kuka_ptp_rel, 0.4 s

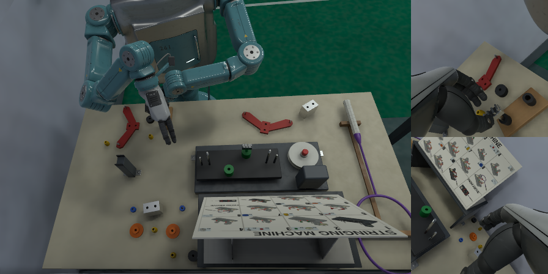R joints 84 18 -43 103 41 -116 51, 556 -110 318, 0 0 -100, 100 0 0, 96, tips 15 -12 123, 21 106 124, 4 106 125. L joints 83 4 -87 96 84 -58 -19, 348 -143 112, 0 0 -100, 30 95 0, 27, tips 15 -26 124, 24 -68 125, 7 -68 125. Torso joints 248. Base. Camera 990 -58 972, -47 6 -88, 29 95 -9

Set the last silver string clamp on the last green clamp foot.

L: PTP_REL {A1 -2.93, A2 -0.10, A3 -2.16, A4 -1.99, A5 -1.99, A6 2.31, A7 -2.05}
L: GRIP(22.1)
L: SET_thumb({thumb_x -0.6, thumb_y 0.9, thumb_z 0.6})
L: SET_index({index_x 0.0, index_y -0.1, index_z 0.5})
L: SET_middle({middle_x 0.0, middle_y 0.3, middle_z 0.6})
